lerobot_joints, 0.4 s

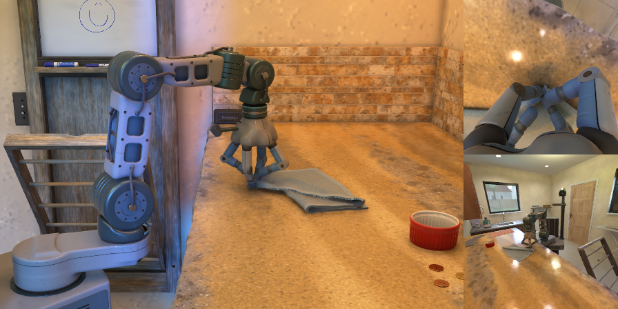R joints 28 -11 1 99 -1 80 -36, 525 -166 1088, 0 0 -100, 93 37 0, 3, tips 0 -7 156, 20 0 125, 0 15 156, -20 0 125. Torso joints 591. Camera -441 -1071 1526, 67 69 -27, 71 -70 0
{"j1.pos": 27.6, "j2.pos": -11.4, "j3.pos": 1.1, "j4.pos": 98.9, "j5.pos": -1.2, "j6.pos": 79.8, "j7.pos": -36.3, "grip.pos": 2, "thumb_x.pos": 0.0, "thumb_y.pos": -7.1, "thumb_z.pos": 156.2, "index_x.pos": 20.4, "index_y.pos": 0.0, "index_z.pos": 124.8, "middle_x.pos": 0.0, "middle_y.pos": 15.3, "middle_z.pos": 156.3, "ring_x.pos": -20.4, "ring_y.pos": 0.0, "ring_z.pos": 124.8, "t1.pos": 590.9}

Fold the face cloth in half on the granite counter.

{"j1.pos": 27.3, "j2.pos": -11.7, "j3.pos": 1.3, "j4.pos": 97.5, "j5.pos": 0.5, "j6.pos": 81.1, "j7.pos": -37.0, "grip.pos": 0, "thumb_x.pos": 0.0, "thumb_y.pos": -0.8, "thumb_z.pos": 152.3, "index_x.pos": 20.4, "index_y.pos": 0.0, "index_z.pos": 125.2, "middle_x.pos": 0.0, "middle_y.pos": 2.4, "middle_z.pos": 151.1, "ring_x.pos": -20.4, "ring_y.pos": 0.0, "ring_z.pos": 125.2, "t1.pos": 590.9}
